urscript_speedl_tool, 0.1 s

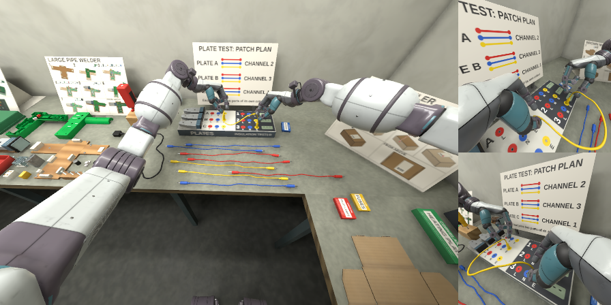R 146 457 602, -60 78 -17, -21 5 98, 7, tips 22 38 153, 23 78 155, 9 54 90. L -29 453 658, 48 77 -41, -62 -3 -79, 6, tips 21 -38 153, 23 -77 155, 9 -53 89. Base. Camera 1352, 0 78 63, 100 0 0

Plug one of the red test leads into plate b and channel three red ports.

speedl(in_tool([0.111, -0.017, -0.163, 0.00, 0.00, 0.00]), a=5) # right
rq_move(240) # right
set_thumb([0.000, 0.000, 0.000]) # right
set_index([0.000, 0.000, 0.000]) # right
set_middle([0.000, 0.000, 0.000]) # right
speedl(in_tool([0.116, 0.027, -0.152, 0.03, -0.08, -0.11]), a=5) # left
rq_move(240) # left
set_thumb([0.000, 0.000, 0.000]) # left
set_index([0.000, 0.000, 0.000]) # left
set_middle([0.000, -0.011, 0.014]) # left
set_base([0.000, 0.000, 0.00])
